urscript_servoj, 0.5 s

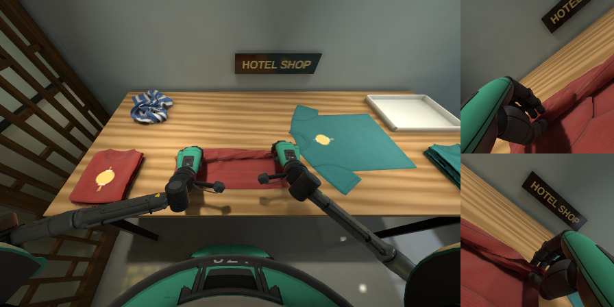R joints -2 41 -30 122 -26 -47 64, 476 -176 833, 50 1 -87, 87 0 50, 8, tips 16 37 123, 21 60 125, 4 60 125, -12 59 121, -28 61 109. L joints 35 51 -76 125 -28 -71 90, 448 116 837, 50 1 -87, -87 0 -50, 9, tips 16 -37 124, 21 -60 125, 4 -61 125, -12 -61 122, -28 -62 109. Torso joints 276. Base. Head 0 48. Camera 117 0 1322, 60 0 -80, 0 -100 0
servoj([-0.0360, 0.7090, -0.5178, 2.1321, -0.4495, -0.8269, 1.1169]) # right
rq_move(234) # right
set_thumb([0.016, 0.037, 0.123]) # right
set_index([0.021, 0.060, 0.125]) # right
set_middle([0.004, 0.060, 0.125]) # right
set_ring([-0.012, 0.059, 0.121]) # right
set_little([-0.028, 0.061, 0.109]) # right
servoj([0.6030, 0.8928, -1.3254, 2.1739, -0.4863, -1.2371, 1.5709]) # left
rq_move(232) # left
set_thumb([0.016, -0.037, 0.124]) # left
set_index([0.021, -0.060, 0.125]) # left
set_middle([0.004, -0.061, 0.125]) # left
set_ring([-0.012, -0.061, 0.122]) # left
set_little([-0.028, -0.062, 0.109]) # left
set_torso([0.276])
set_base([0.000, 0.000, 0.0000])
set_head([0.0005, 0.8388])

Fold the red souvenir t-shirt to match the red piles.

servoj([-0.0458, 0.7142, -0.5132, 2.1486, -0.4456, -0.8412, 1.1149]) # right
rq_move(186) # right
set_thumb([0.015, 0.026, 0.124]) # right
set_index([0.021, 0.067, 0.125]) # right
set_middle([0.004, 0.067, 0.125]) # right
set_ring([-0.013, 0.068, 0.121]) # right
set_little([-0.028, 0.070, 0.109]) # right
servoj([0.5864, 0.9022, -1.3287, 2.1934, -0.5127, -1.2450, 1.5862]) # left
rq_move(189) # left
set_thumb([0.015, -0.027, 0.124]) # left
set_index([0.021, -0.066, 0.125]) # left
set_middle([0.004, -0.067, 0.125]) # left
set_ring([-0.012, -0.067, 0.122]) # left
set_little([-0.028, -0.069, 0.109]) # left
set_base([0.000, 0.000, -0.0003])
